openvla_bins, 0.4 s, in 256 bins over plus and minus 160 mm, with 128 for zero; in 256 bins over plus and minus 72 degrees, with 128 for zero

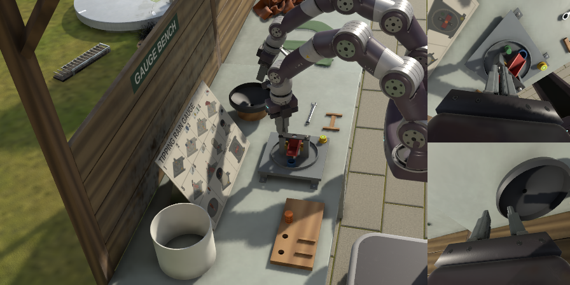R 188 -261 2079, -20 65 73, -43 61 -66, 39. L 227 -44 1799, 10 76 64, 94 -28 18, 9. Base. Camera 1274, -11 -76 -64

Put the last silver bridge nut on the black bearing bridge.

128 128 128 128 128 128 105 128 133 132 128 128 128 0 128 128 128
